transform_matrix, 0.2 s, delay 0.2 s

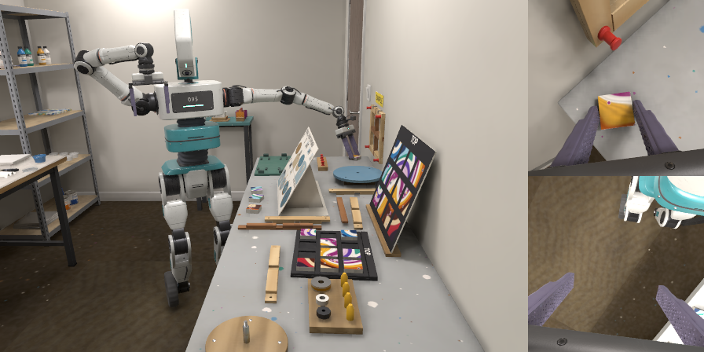R 307 -212 368, 0 0 -100, 0 100 0, 128. L 243 861 24, 38 20 -90, 48 -88 1, 54. Base. Camera 2161 -347 633, -90 31 -31, 34 94 -4
right matrix: -1.000 0.000 0.001 0.307 0.000 1.000 0.001 -0.212 -0.001 0.001 -1.000 0.368; gripper: 0.128
left matrix: 0.791 0.483 0.376 0.243 0.439 -0.876 0.201 0.861 0.426 0.006 -0.905 0.024; gripper: 0.054
base: 0.000 0.000 0.000

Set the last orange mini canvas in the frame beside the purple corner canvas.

right matrix: -1.000 0.000 0.001 0.307 0.000 1.000 0.000 -0.212 -0.001 0.000 -1.000 0.368
left matrix: 0.791 0.482 0.377 0.243 0.438 -0.876 0.200 0.861 0.427 0.007 -0.904 0.026; gripper: 0.044
